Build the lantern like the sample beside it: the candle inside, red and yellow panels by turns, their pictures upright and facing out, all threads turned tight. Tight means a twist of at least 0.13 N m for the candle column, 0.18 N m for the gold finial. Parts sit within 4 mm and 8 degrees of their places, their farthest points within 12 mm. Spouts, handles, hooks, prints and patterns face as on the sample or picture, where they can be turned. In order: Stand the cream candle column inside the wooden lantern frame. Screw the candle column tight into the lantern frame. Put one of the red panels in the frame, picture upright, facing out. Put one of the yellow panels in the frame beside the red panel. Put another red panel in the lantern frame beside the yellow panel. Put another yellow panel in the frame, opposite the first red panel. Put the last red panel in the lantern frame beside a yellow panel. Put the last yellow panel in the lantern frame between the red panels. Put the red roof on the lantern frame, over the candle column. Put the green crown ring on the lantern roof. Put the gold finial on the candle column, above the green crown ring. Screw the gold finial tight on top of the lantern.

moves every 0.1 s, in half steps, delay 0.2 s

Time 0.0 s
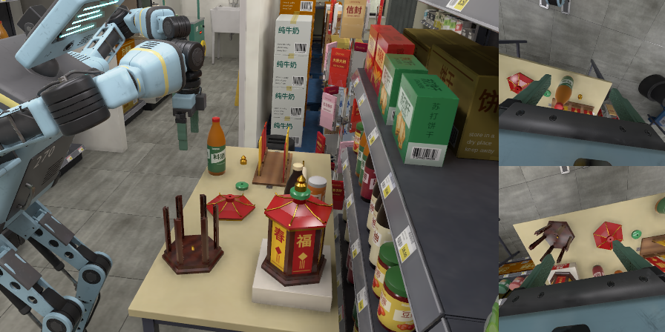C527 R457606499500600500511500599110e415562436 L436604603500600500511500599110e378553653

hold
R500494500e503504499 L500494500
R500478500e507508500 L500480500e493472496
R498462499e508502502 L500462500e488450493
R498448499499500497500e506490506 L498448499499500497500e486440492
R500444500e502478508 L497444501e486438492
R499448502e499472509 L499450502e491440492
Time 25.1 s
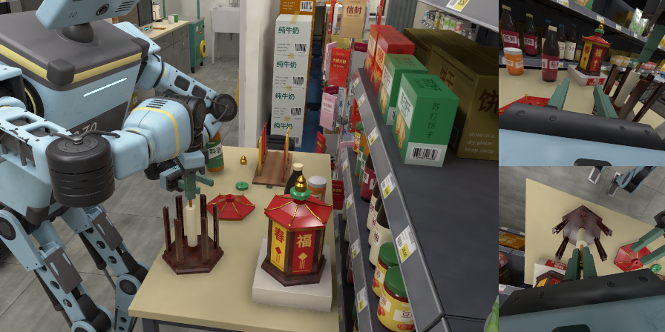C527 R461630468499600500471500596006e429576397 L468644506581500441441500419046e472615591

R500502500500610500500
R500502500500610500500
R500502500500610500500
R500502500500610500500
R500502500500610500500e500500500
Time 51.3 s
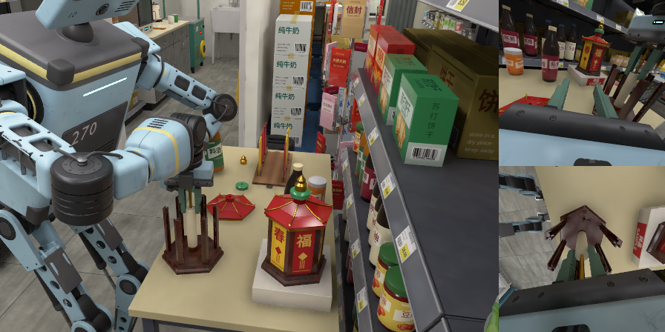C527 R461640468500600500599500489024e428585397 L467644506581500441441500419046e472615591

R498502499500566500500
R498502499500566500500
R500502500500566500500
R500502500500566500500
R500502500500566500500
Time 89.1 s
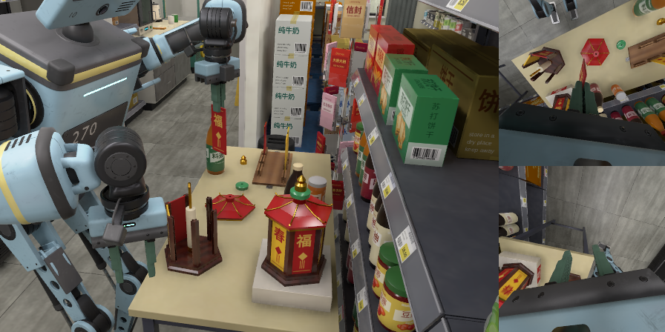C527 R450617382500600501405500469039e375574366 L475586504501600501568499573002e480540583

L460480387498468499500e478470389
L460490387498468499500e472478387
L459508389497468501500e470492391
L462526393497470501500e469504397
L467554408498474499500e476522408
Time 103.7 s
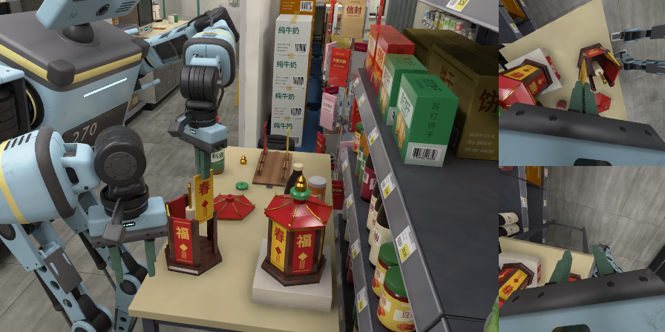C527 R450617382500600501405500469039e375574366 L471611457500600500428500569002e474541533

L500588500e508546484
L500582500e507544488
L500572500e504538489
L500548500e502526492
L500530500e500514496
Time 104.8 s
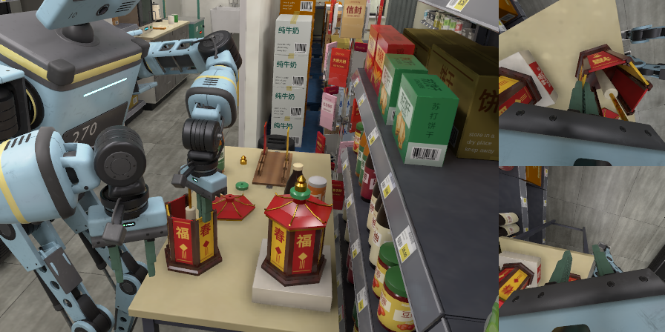C527 R450617382500600501405500469039e375574366 L471639457500600500428500569002e477556529

hold
hold
hold
hold
hold
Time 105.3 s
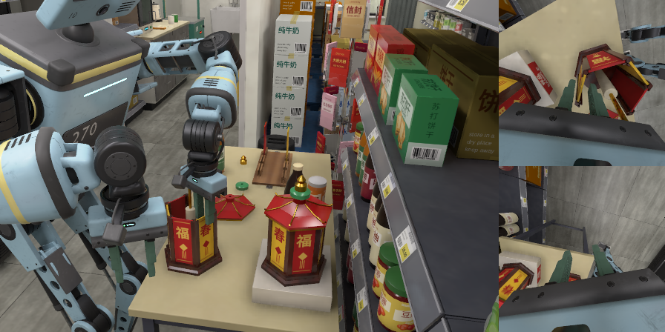C527 R450617382500600501405500469039e375574366 L471639458500600500428499569025e477556528

hold
L501486498
L502474504
L509468531498496499500
L517472564500494500500
L527476595500490500500e527466586
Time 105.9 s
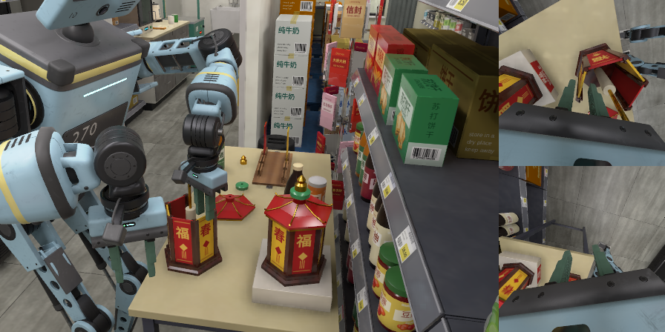C527 R450617382500600501405500469039e375574366 L471636458500600500428500569025e477554529

L531484615500488500500e526464604
L532490622500486500500e522468614
L532494625500486500500e514478620
L533492623500488500500e507484621
L533496623502488501500e499492621
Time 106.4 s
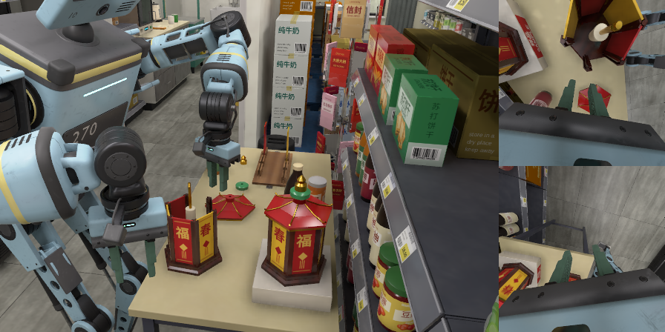C527 R450617382500600501405500469039e375574366 L478631486500600500421501561025e483546553

L533498623502486501500e490496620
L532498625502486501500e481498621
L533496623500486500500
L533498623500486500500e466532629
L533498623501488498500e459548627
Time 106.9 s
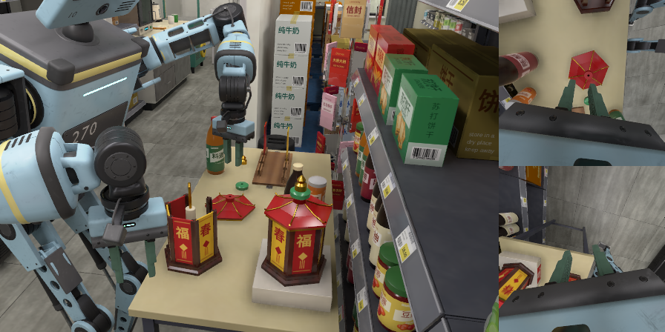C527 R450617382500600501405500469039e375574366 L487630519500600499414501551025e481543586

L533500623503488499500e449554623
L533498623500486500500
L533498623500486500500e433550600
L533502623503486499500
L533502623503486499500
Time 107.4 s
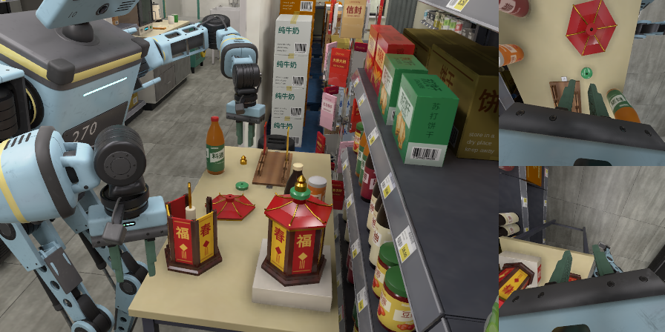C527 R450617382500600501405501469039e375574366 L495629552501600498408502540025e468555619

L535500624501486498500
L535500624500488500500
L533502623500488500500
L533504623501486498500
L533506623501486498500
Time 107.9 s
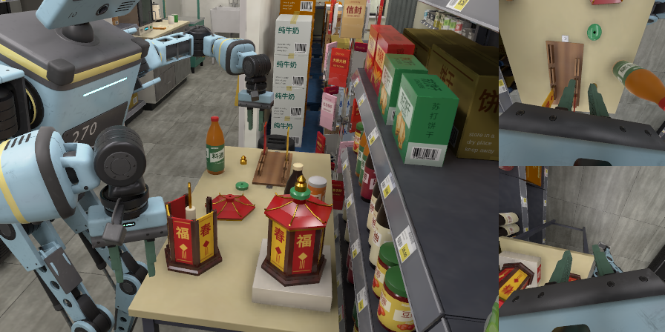C527 R450617382500600501405500469039e375574366 L504630586501600499404501529025e449566638

L533508620501488498500
L529512606503488499500
L524514587503490499500
L516518554
L509520524500498500500
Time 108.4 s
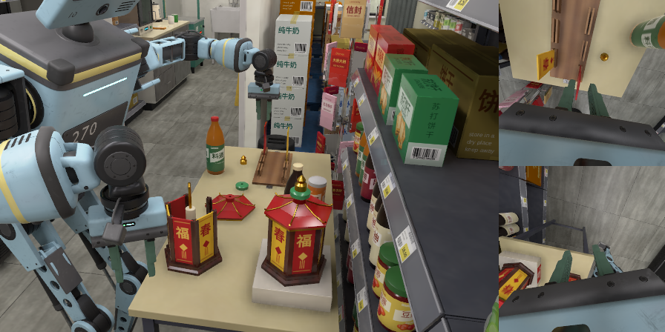C527 R450617382500600501405500469039e375574366 L511632617502600499401502517025e439572644

L503514507
hold
hold
hold
hold
L501506498
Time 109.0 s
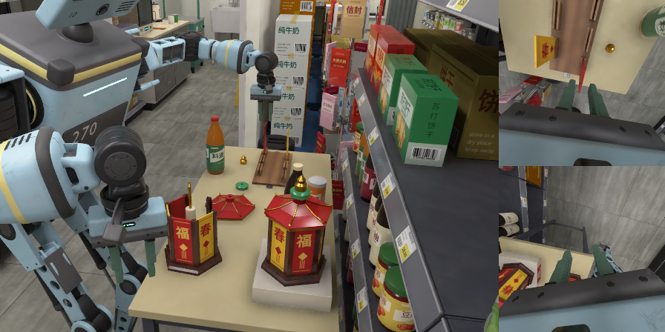C527 R450617382500600501405500469039e375574366 L513635622502600499401502515025e438572644

L501514498
L500524500
L500528500
L500524500
L500516500
L500508500
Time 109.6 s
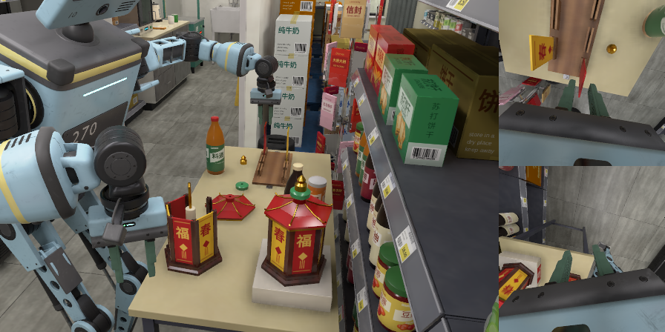C527 R450617382500600501405500469039e375574366 L513640622502600499401502515025e439572644

hold
hold
L500500500500500500475
hold
hold
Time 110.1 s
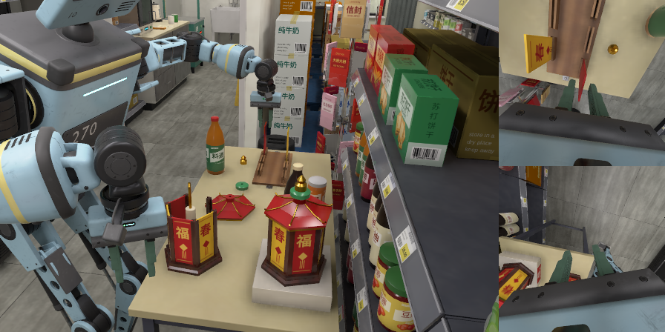C527 R450617382500600501405500469039e375574366 L513642622502600499401502515025e439572643

hold
hold
hold
L500490500
L499476497
L494458482500508500500
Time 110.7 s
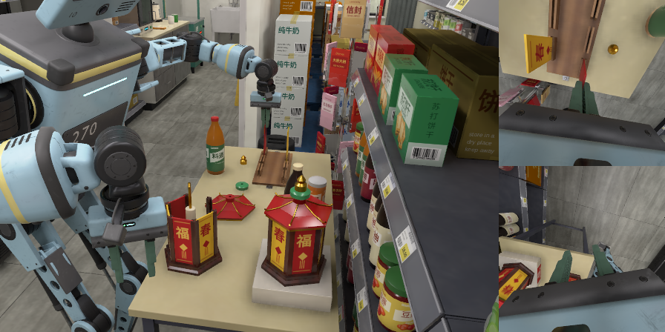C527 R450617382500600501405500469039e375574366 L513642622502600499401502515002e439572643

L489446463500518500500
L481448430500536500500
L473456402499550502500
L470466386500558500500
L471470385500560500500
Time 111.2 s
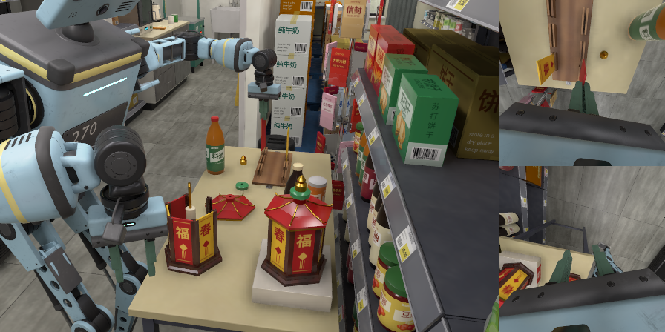C527 R450617382500600501405500469039e375574366 L510630611502600499406502534002e439572644

Re498500499 L469472385499560502500e542472476
L467472384501558503500
L469470385500558500500
L467474384499560502500
L470474384499560502500
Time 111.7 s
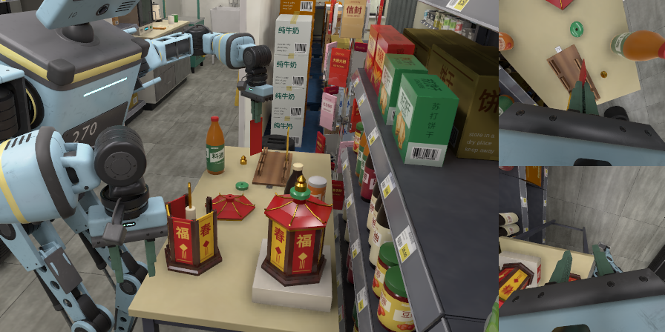C527 R450617382500600501405500469039e375574366 L502622580501600499437501578002e448566638

L470474384499560502500e562458437
L470476384500560500500e561456429
L469474385500558500500e559460421
L467476384499558502500e556464415
L470476384499560502500e552466405
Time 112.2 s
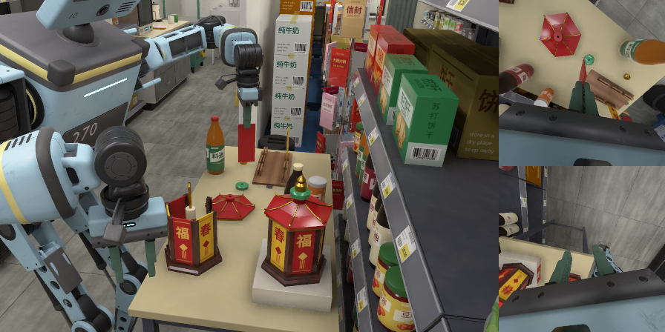C527 R450617382500600501405500469039e375574366 L494615549500600499489501599002e465556623

L470476384500560500500e547468400
L470478384500560500500e541474394
L470476384498560499500e533478391
L469478385498560499500e525482389
L467480384500560500500e519488388
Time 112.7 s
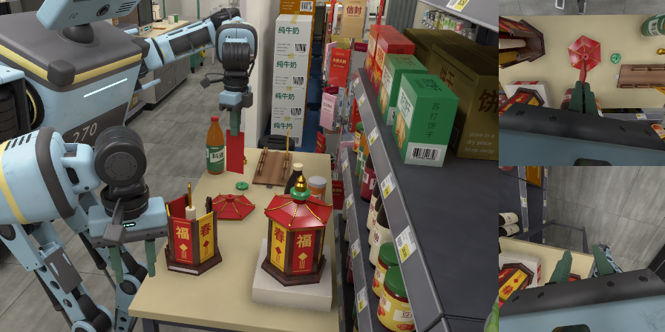C527 R450617382500600501405500469039e375574366 L486609518499600500543500590002e479547597

L470482384500560500500e512494383
R500498500 L470480384498560499500e502494384
L469486388500558500500e495500387
L471492401500552500500e491506399
L478494417498542499500
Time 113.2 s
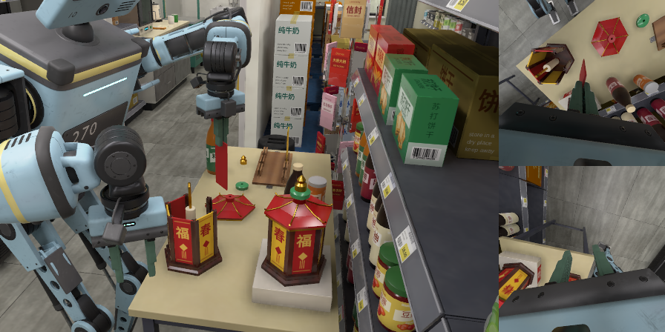C527 R450618382500600501405500469039e375574366 L478604487499600500585500553002e483543566

L487508448498528499500
L495512474498514499500
L499508490
hold
L500500500500500500500
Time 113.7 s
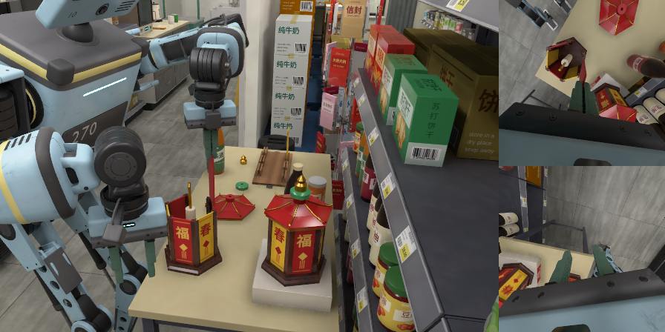C527 R450617382500600501405500469039e375574366 L474604471500600500596500528002e481546547

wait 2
L499502502
L499506502
L500508500
L502510501
L500510500
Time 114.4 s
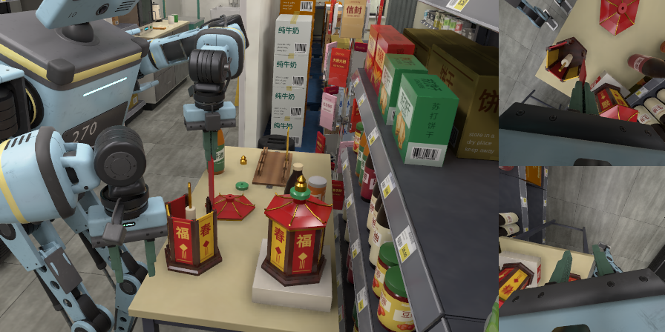C527 R450617382500600501405500469039e375574366 L474605471500600500596500528002e481546547

L500510500
hold
L500504500
hold
L500500500
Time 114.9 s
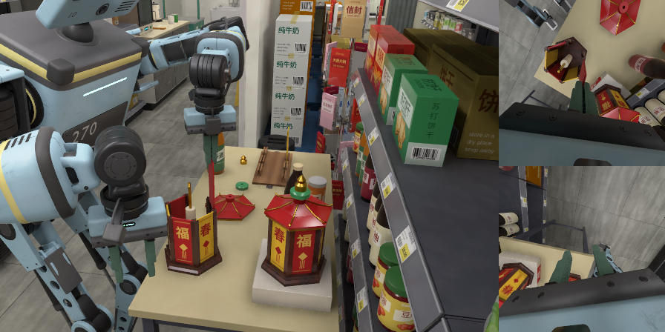C527 R450617382500600501405500469039e375574366 L474607471500600500596500528002e482548547

L500500500
L500512500
L500528500
L500552500
L500572500e505528491
L500586500
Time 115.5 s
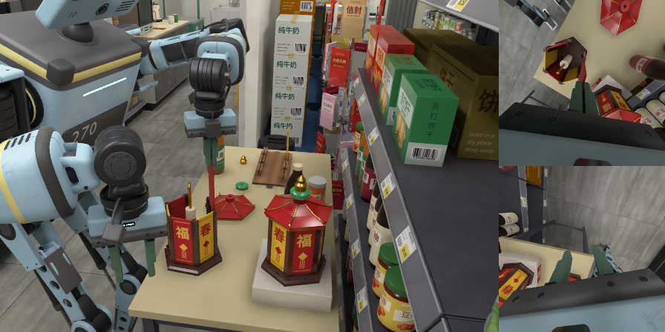C527 R450617382500600501405500469039e375574366 L474610471500600500596500528002e482549547

L500588500
L500582500
L500570500
L500550500
L500530500
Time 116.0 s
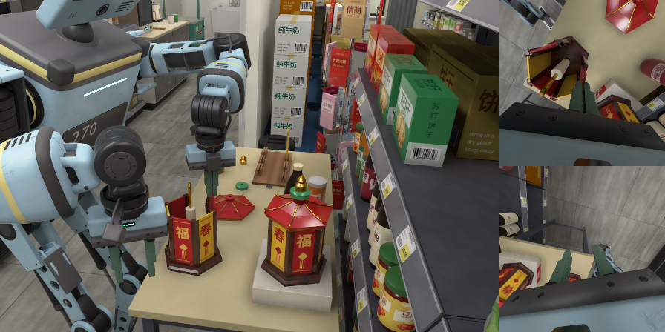C527 R450617382500600501405500469039e375574366 L474632471500600500596500528002e484560545

L500512500
hold
hold
L500502500500500500523
hold
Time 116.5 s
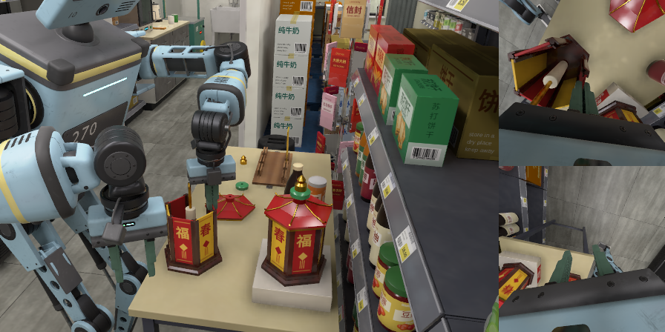C527 R450617382500600501405500469039e375574366 L474639471500600500596500528002e484564544

hold
hold
hold
hold
hold
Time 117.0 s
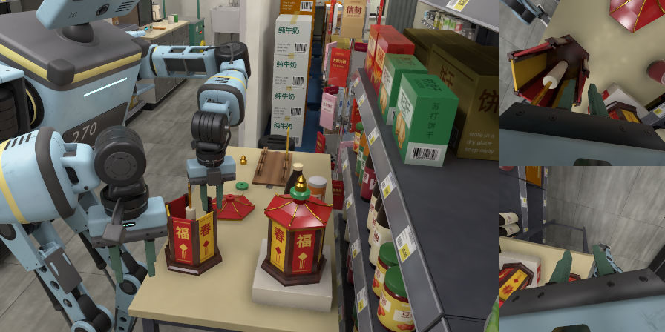C527 R450617382500600501405500469039e375574366 L474639471500600500596500528025e484564544

L500488500e498486499
L502476504
L511468528500504500500
L524470557500506500500
L540474585500508500500
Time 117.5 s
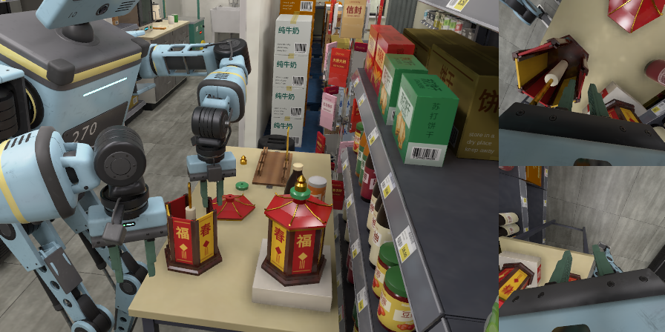C527 R450617382500600501405500469039e375574366 L474636471500600500596500527025e484562545

L547484603500510500500e512486603
L551490613500510500500e505484615
L550492614500510500500
L551492613501510498500
L550496614503510499500
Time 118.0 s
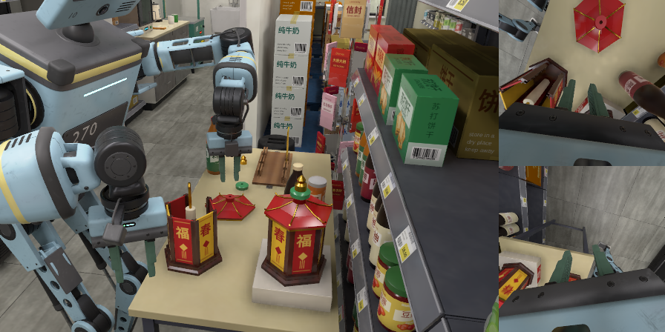C527 R450617382500600501405500469039e375574366 L486631497500600499598500519025e487558568

L550498614502510501500e475504607
L550498614502510501500e469502602
L551498613501510498500e464504595
L551498613501510498500e460510590
L550498614500510500500e457514584
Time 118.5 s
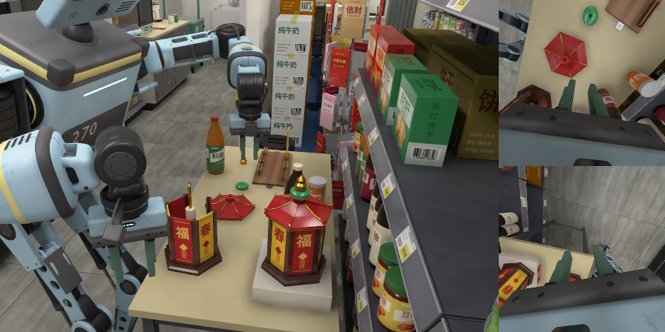C527 R450617382500600501405500469039e375574366 L499630527501600500599499510025e481559598

L550498614500510500500e455512575
L550500614501510498500e457512563
Re500494500 L551500613501510498500e456512553
L551502613503510499500e459512548
L553498614501510498500
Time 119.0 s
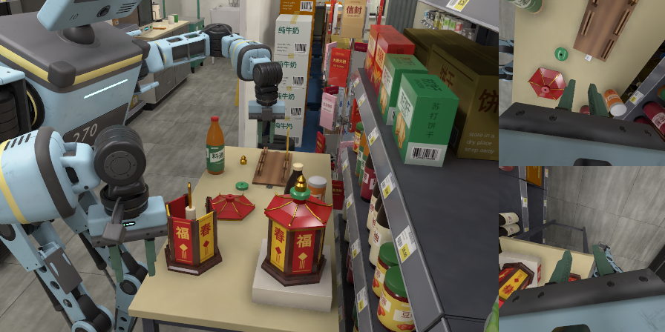C527 R450617382500600501405500469039e375575366 L512630558501600499600499501025e469562620

L550506614500510500500
L550506614500510500500
L551504613501512498500
L549506609501512498500
L543512596501510498500
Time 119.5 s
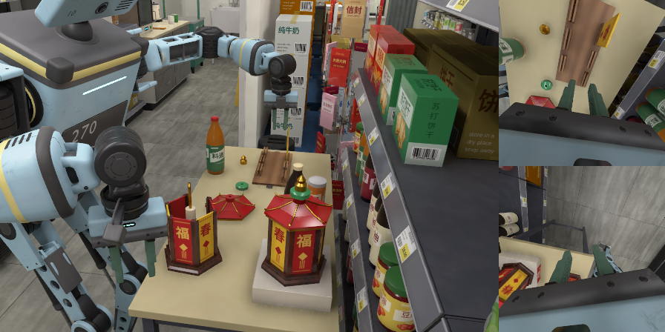C527 R450617382500600501405500469039e375573366 L525630589501600499600499491025e460566630

L536516580501506498500e507500497
L522520548501504498500
L511518521
L504510505
hold
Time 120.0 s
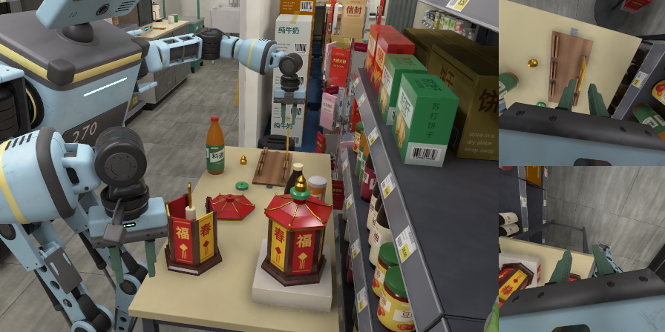C527 R450617382500600501405500469039e375574366 L534635610502600499599498485025e459567630

hold
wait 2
L498508499
L499516497
L500524500
L501528498
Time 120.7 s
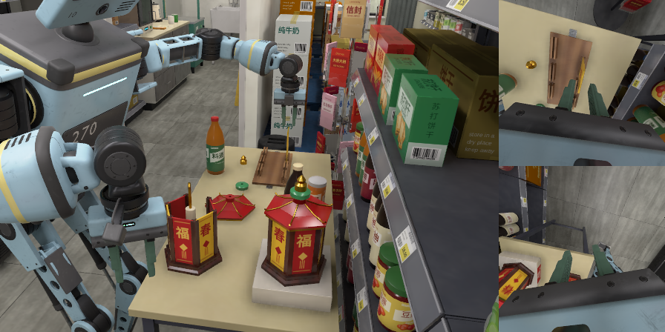C527 R450617382500600501405500469039e375574366 L534636610502600499599497485025e459568630

L500526500
L500518500
L500508500
hold
hold
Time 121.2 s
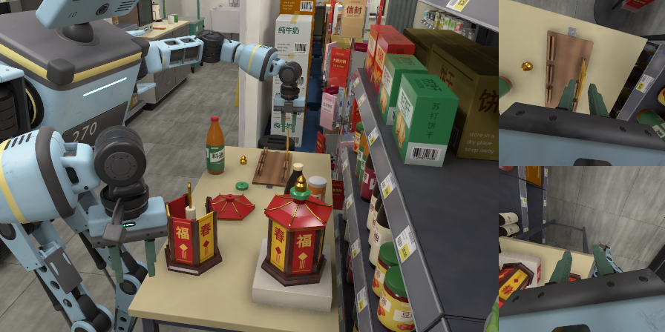C527 R450617382500600501405500469039e375574366 L534642609502600499599497485025e460569630

L500500500500500500475
hold
hold
hold
hold
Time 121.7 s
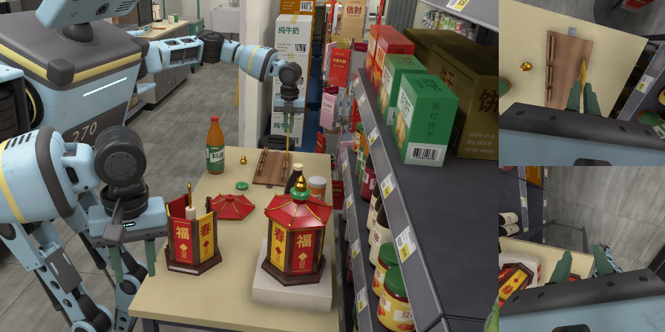C527 R450617382500600501405500469039e375574366 L534642609502600499599497485003e460569630

hold
L500488500
L498474499
L490456485500506500500
L480446464500514500500
L463448433501524503500
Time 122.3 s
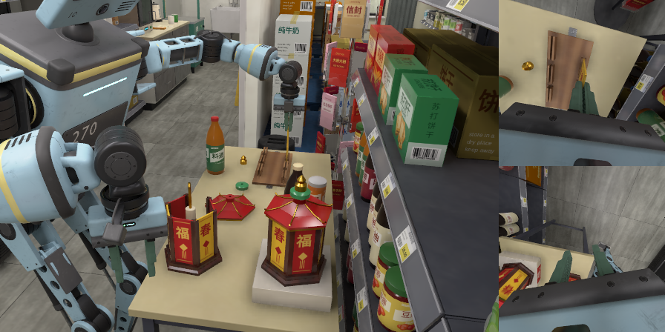C527 R450617382500600501405500469039e375574366 L534640609502600499599498485002e460569630

L450456409501534503500e495484504
L444462396499538502500e497482501
L440466394499540502500
L441468392499540502500
L441472392499540502500
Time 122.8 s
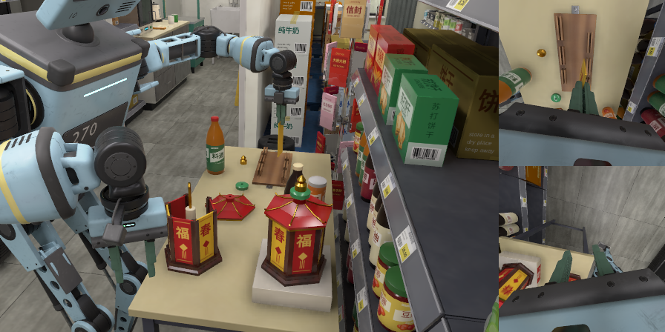C527 R450617382500600501405500469039e375574366 L524627591502600499592498462002e458565632

L441472392499540502500e529478471
L441472392499540502500
L441472392500538500500
L441472392500538500500
L439474393501540503500e543470440
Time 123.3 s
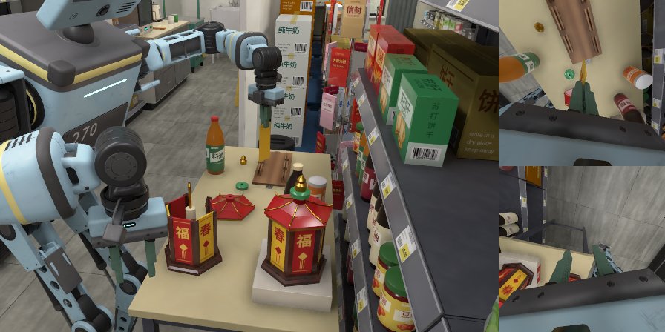C527 R450618382500600501405500469039e375574366 L508619562501600499572499431002e464561625

L440474394499540502500e542466430
L441474392499540502500e540468422
L440476394499540502500e538470413
L441476392500540500500e536474405
L441474392500540500500e529470401
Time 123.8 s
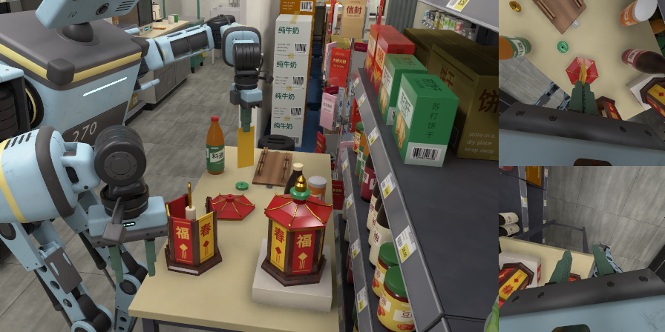C527 R450617382500600501405500469039e375574366 L493612533500600499542499409002e475553608

L441478392499540502500
L441476392500540500500
L440482394500540500500e510482387
L440482394500538500500e501482386
L447488405499534502500e496490402
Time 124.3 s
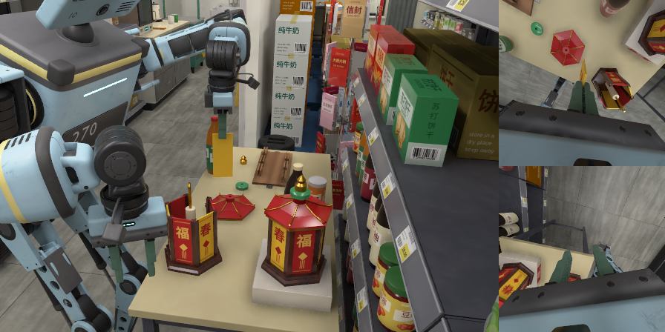C527 R450617382500600501405500469039e375574366 L477605504500600500506500400002e483546580

L456496422499528502500e494500417
L473506448498520499500e495504446
L488510474498510499500
L495510492
hold
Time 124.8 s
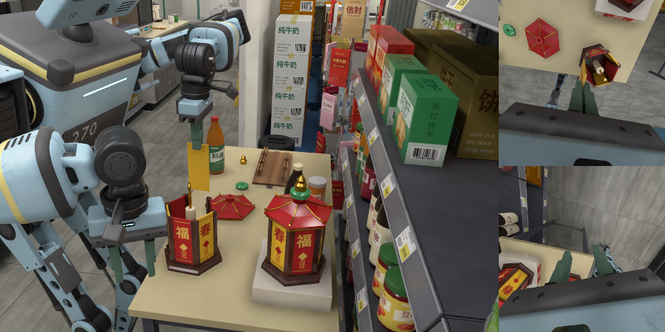C527 R450617382500600501405500469039e375574366 L465603481500600500477500403002e482544556

L500500500
hold
hold
L502504501
L502506501
L500508500
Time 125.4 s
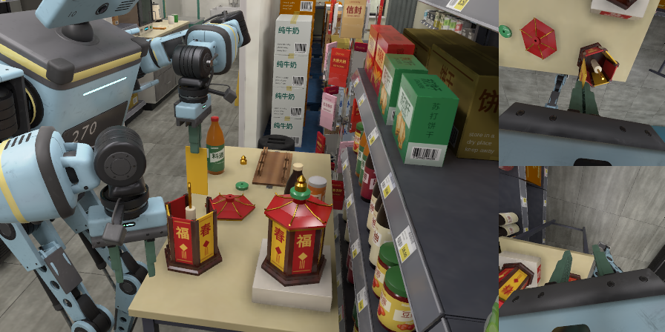C527 R450617382500600501405500469039e375574366 L464605480499600500476500403002e482544555

L500510500
L500510500
L500510500
hold
hold
